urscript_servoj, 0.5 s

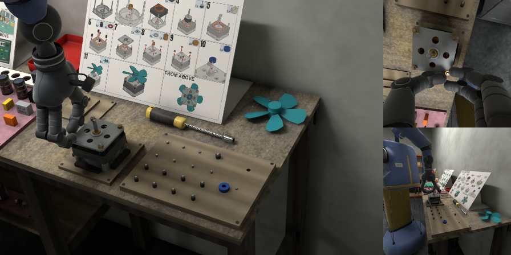R joints 121 18 -118 127 -59 13 -48, 555 0 62, -1 0 -100, -44 -90 1, 0, tips 0 -13 159, 15 12 161, -15 4 157. Torso joints 573. Camera 787 -917 766, 2 79 -62, 99 -9 -7
servoj([2.1053, 0.3113, -2.0605, 2.2233, -1.0297, 0.2293, -0.8423])
rq_move(255)
set_thumb([0.000, -0.013, 0.159])
set_index([0.015, 0.012, 0.161])
set_middle([-0.015, 0.004, 0.157])
set_torso([0.573])

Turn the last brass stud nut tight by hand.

servoj([2.0775, 0.3211, -2.0302, 2.2113, -1.0637, 0.2285, -0.3289])
set_thumb([0.000, -0.006, 0.155])
set_index([0.015, 0.005, 0.156])
